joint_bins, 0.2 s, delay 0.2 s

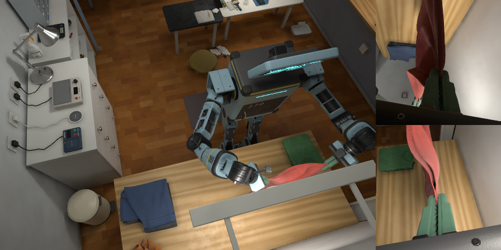R joints 95 38 -44 76 104 -98 -51, 530 -208 1311, 15 67 -73, 98 0 21, 3. L joints 87 17 -30 82 80 -101 147, 533 71 1307, 22 -66 -72, 97 10 20, 3. Torso joints 516. Base. Camera 705 -596 2414, -42 10 -90, 24 97 -1

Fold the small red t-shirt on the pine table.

129 129 129 122 126 126 120 0 131 127 126 121 127 128 119 0 128 128 128 128
